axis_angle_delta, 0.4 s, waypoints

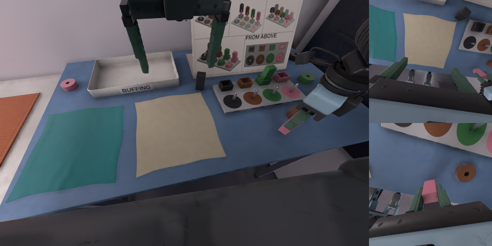R 364 -329 70, 0 0 -100, 51 -86 0, 32. L 431 -29 225, 0 0 -100, 0 -100 0, 110. Base. Camera 209 -9 363, 54 -7 -84, -14 -99 0

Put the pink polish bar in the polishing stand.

right position: 10.9 -5.8 3.7; rotation: -0.01 -0.02 -1.00 12.7; gripper: 0.0
left position: 0.0 0.0 0.0
base: 0.0 0.0 0.0
